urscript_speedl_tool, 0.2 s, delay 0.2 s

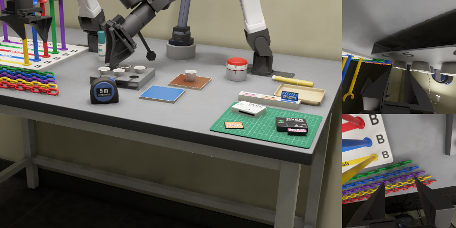R -393 363 1465, -2 100 -5, 91 0 -41, 75. L -173 439 1467, -70 61 -37, 47 0 -89, 34. Camera 483, 1 38 93, 100 -2 0

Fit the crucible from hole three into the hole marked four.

speedl(in_tool([0.000, 0.000, 0.000, 0.00, 0.00, 0.00]), a=5) # right
rq_move(0) # right
speedl(in_tool([0.001, -0.003, 0.000, 0.00, 0.00, 0.00]), a=5) # left
rq_move(89) # left
